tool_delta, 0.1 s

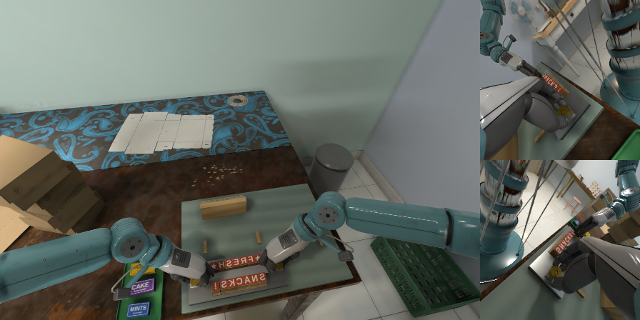R 102 621 219, 1 100 0, -96 1 -28, 19, tips 15 30 124, 24 64 125, 6 64 125. L -117 623 180, -1 100 0, -100 -1 2, 19, tips 16 -30 124, 24 -64 125, 6 -65 125. Base. Camera 1421, 0 72 70, 100 0 0

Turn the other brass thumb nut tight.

R500500500499500544485t502511497i499495498m500495498 L499499500500500545485t499488496i499506498m500505498 B500500500
